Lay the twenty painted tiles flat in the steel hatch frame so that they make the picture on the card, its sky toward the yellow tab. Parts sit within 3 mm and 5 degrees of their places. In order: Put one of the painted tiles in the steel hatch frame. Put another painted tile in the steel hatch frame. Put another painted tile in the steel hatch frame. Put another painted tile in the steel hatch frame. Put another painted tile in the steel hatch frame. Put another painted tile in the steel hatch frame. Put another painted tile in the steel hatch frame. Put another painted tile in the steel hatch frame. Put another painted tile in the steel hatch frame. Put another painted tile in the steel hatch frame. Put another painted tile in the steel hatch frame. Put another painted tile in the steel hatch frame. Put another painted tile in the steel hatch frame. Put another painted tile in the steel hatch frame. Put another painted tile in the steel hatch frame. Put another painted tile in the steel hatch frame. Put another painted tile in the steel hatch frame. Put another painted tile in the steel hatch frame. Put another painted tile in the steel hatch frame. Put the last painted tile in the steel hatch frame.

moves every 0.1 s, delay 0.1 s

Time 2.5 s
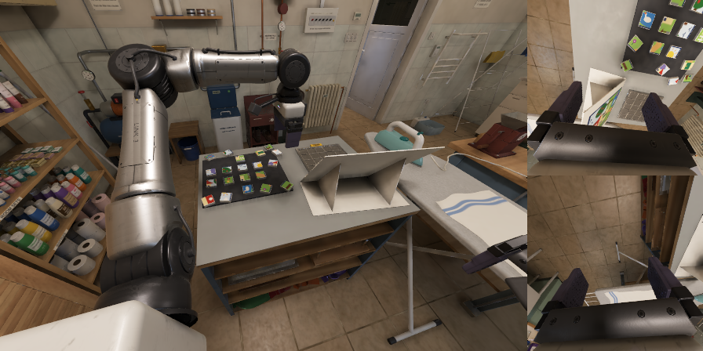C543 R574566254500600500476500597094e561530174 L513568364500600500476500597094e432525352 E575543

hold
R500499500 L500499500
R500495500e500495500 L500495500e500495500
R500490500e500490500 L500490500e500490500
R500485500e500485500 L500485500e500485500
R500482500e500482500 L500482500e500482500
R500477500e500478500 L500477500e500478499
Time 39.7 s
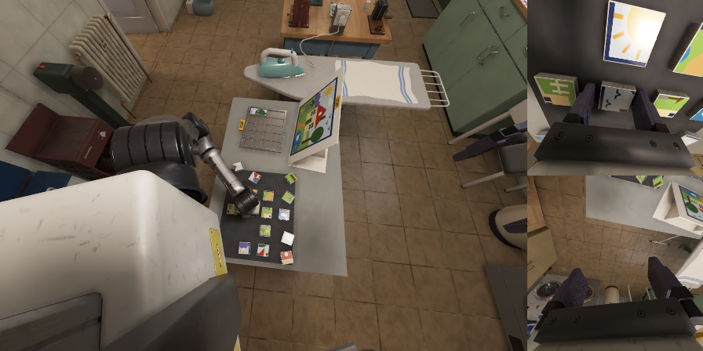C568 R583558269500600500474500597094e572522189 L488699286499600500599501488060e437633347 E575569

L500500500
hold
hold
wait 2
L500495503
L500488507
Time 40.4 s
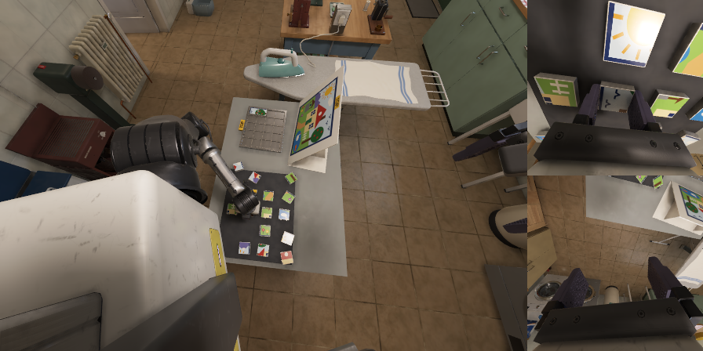C568 R583558269500600500474500597094e572522189 L488699286500600500599500488045e437632347 E575569

L500482519499501500500
L500481534
L500484550
L500489560500500501500
L500493564
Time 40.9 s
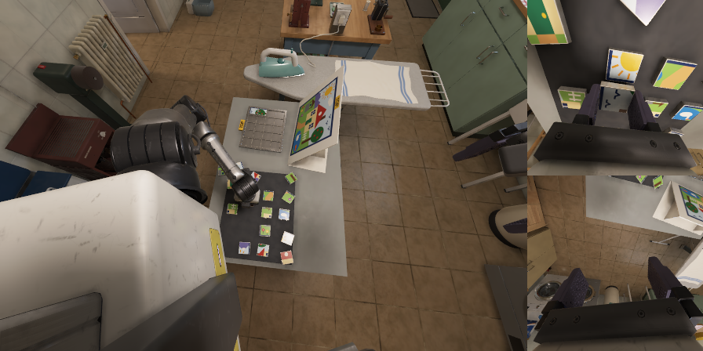C568 R583558269500600500474500597094e572522189 L488691302499600499599500487045e437615362 E575569

L501496565
L501498566501501500500
L500499566
L500499566500501501500
L500500566
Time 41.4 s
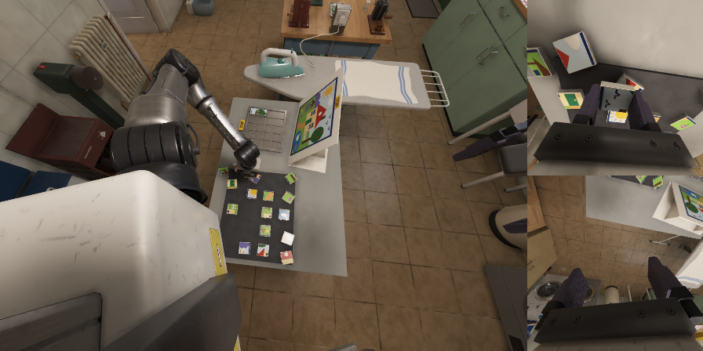C568 R583558269500600500474500597094e572522189 L488689332499600500599501487045e438593372 E575569

L500500566
L500500566
L500500566501500501500
L500500566
L500501565
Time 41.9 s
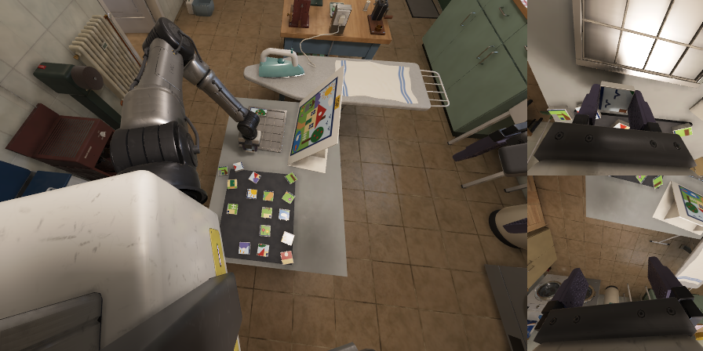C568 R583558269500600500474500597094e572522189 L488689369497600500599503486045e439579376 E575569

L500501566501501500500
L500502566
L500503566500501501500
L500505559
L501507548
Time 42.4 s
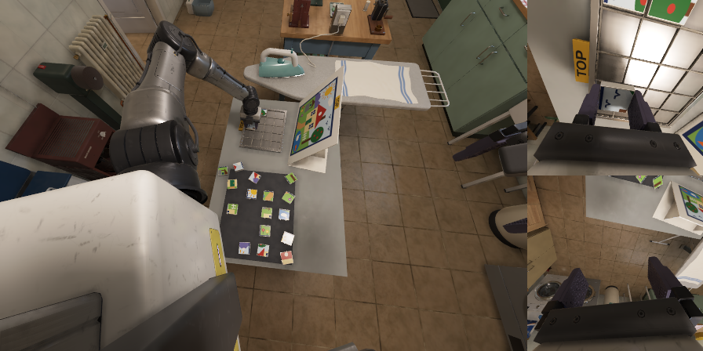C568 R583558269500600500474500597094e572522189 L488690403497600500599503485045e441586375 E575569

L500508532
L500507517
L500506506
L500505501
L500504499
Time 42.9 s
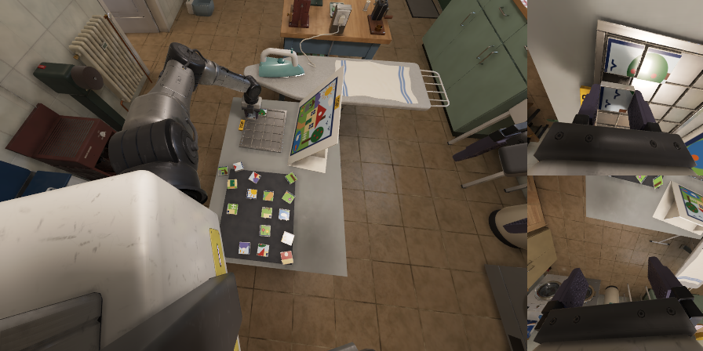C568 R583558269500600500474500597094e572522189 L488693415496600500599504485045e444594374 E575569

hold
hold
hold
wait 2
L500504501501500500500
L500508501
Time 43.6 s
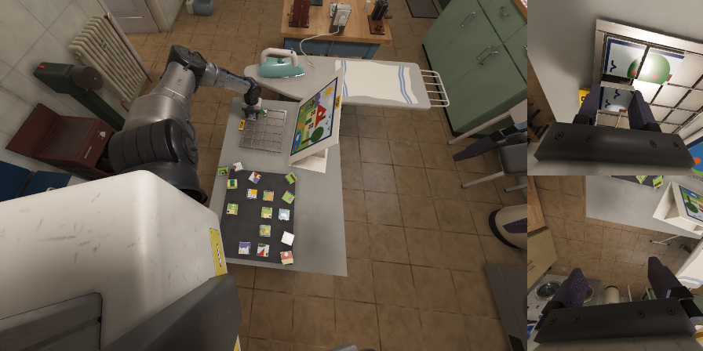C568 R583558269500600500474500597094e572522189 L488695415496600500599504485045e444595373 E575569

L500510500
L500509499
L500507500
L500505500
L500504500
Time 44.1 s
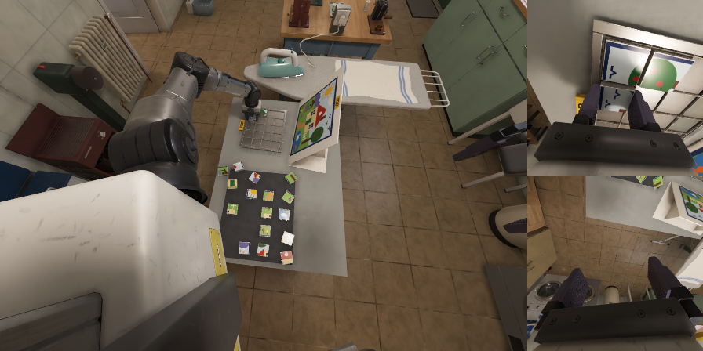C568 R583558269500600500474500597094e572522189 L488699415496600501599504485045e446599372 E575569

L500503500
hold
hold
L500502500500500500515
hold
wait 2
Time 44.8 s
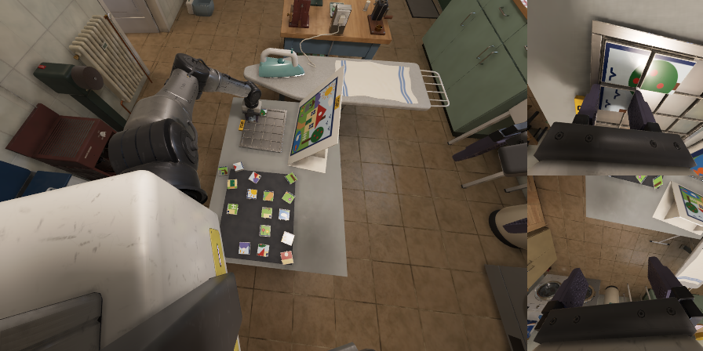C568 R583558269500600500474500597094e572522189 L488699416497600501599503485054e446599372 E575569

hold
hold
L500496497
L500488493
L501480484
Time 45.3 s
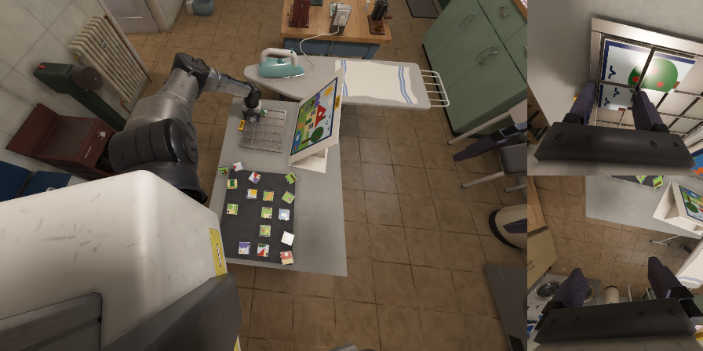C568 R583558269500600500474500597094e572522189 L488698414496600501599504485060e445597373 E575569

L503478469
L504482452
L505488440
L505493435
L506496433
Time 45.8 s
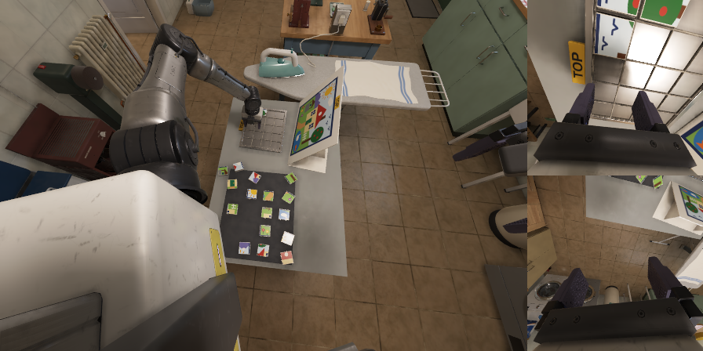C568 R583558269500600500474500597094e572522189 L490689391496600501599504485060e440581376 E575569

L506498432499500499500
L507499432
L506500433
L506500433
L506499434
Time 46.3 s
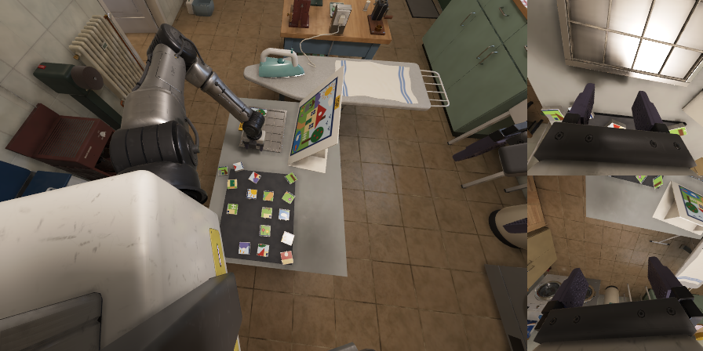C568 R583558269500600500474500597094e572522189 L493689356497600501599503485060e440585375 E575569

L506499434500499499500
L507500434
L506501433
L507500434
L506500434
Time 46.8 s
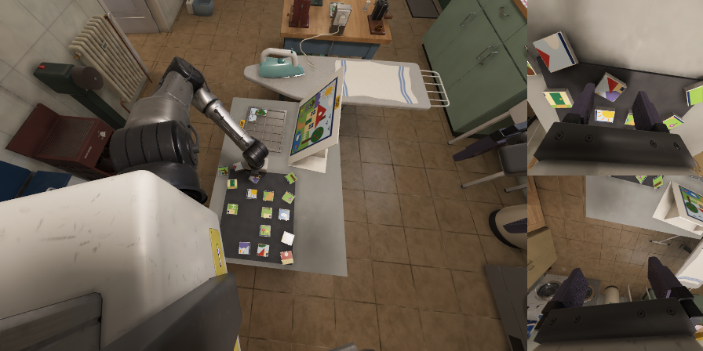C568 R583558269500600500474500597094e572522189 L496689322498600501599502486060e441606368 E575569

L506500434
L506501433499500499500
L506501434
L506501434
L507501434
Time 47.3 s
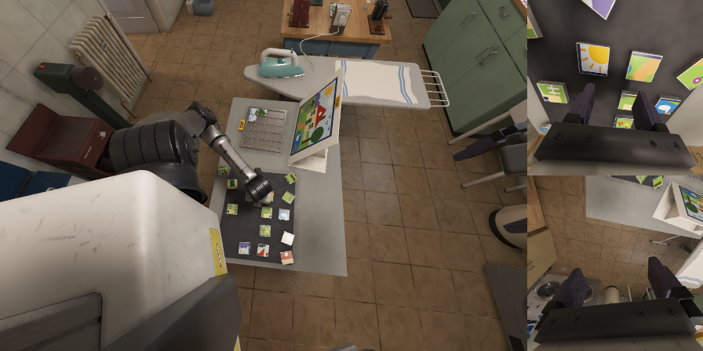C568 R583558269500600500474500597094e572522189 L499689292499600500599501486060e445628354 E575569

L507502434
L506502434500499500500
L505502434e516535441
L505503439e514528445
L504504450e512519455
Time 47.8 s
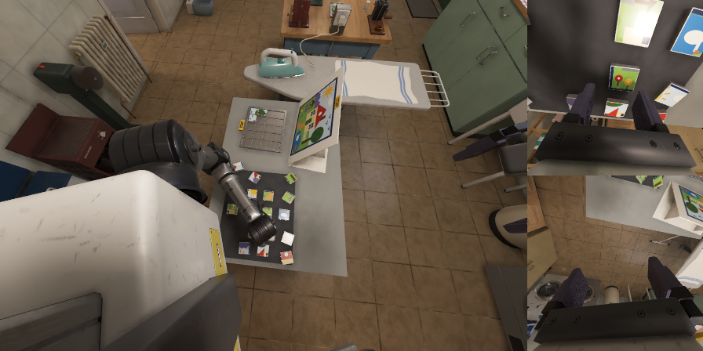C568 R583558269500600500474500597094e572522189 L503690255499600501599501487060e456652321 E575569

L504504467500500499500e509511470
L502504482
L500504493
L499504498
L500503500
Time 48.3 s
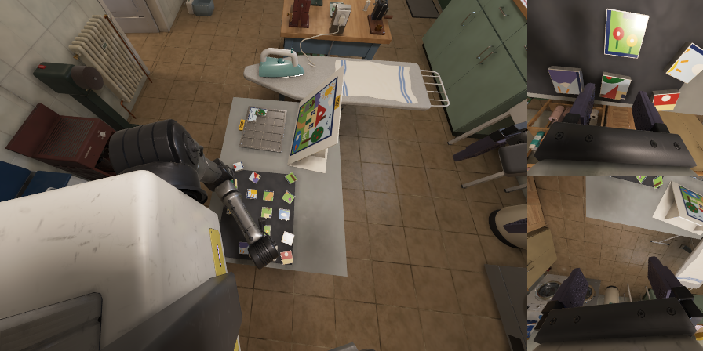C568 R583558269500600500474500597094e572522189 L504692245500600501599500487060e458655312 E575569

hold
hold
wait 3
L499507500
L499513499499501500500
L499515499
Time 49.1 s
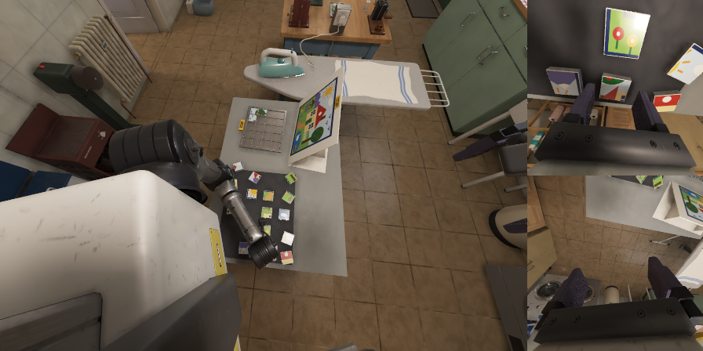C568 R583558269500600500474500597094e572522189 L503694245500600500599500487060e458655313 E575569

L500512500
L500509500
L500506500
hold
hold
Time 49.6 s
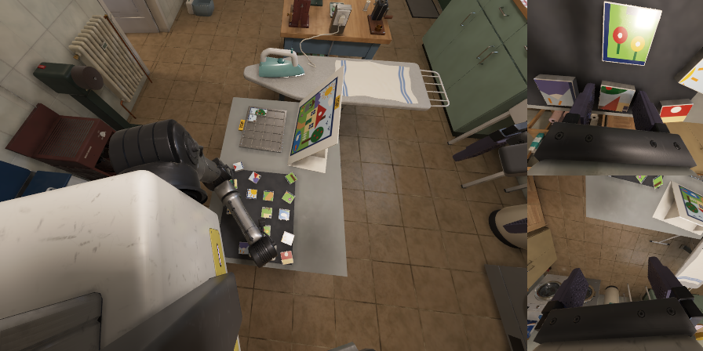C568 R583558269500600500474500597094e572522189 L503699245500600500599500486060e457655313 E575569

hold
L500500500500500500476
hold
hold
hold
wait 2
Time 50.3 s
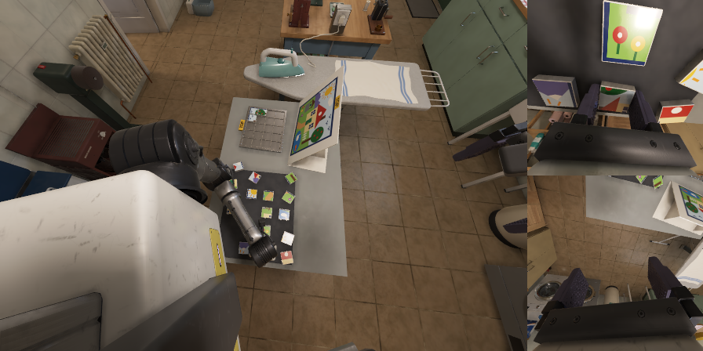C568 R583558269500600500474500597094e572522189 L503699245500600500599500486046e457655313 E575569

hold
hold
L500495503
L500486508501501500500
L500480521
L500480538501500501500
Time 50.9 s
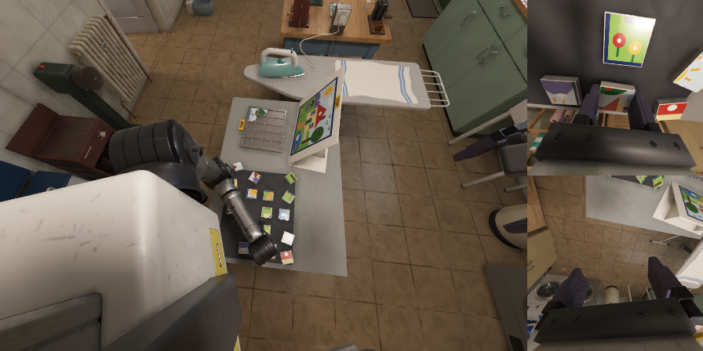C568 R583558269500600500474500597094e572522189 L503695249500600500599500485045e457654316 E575569

L499485554500500502500
L498490565500500502500
L498495569500500502500
L499498571501500502500
L499499570501500502500
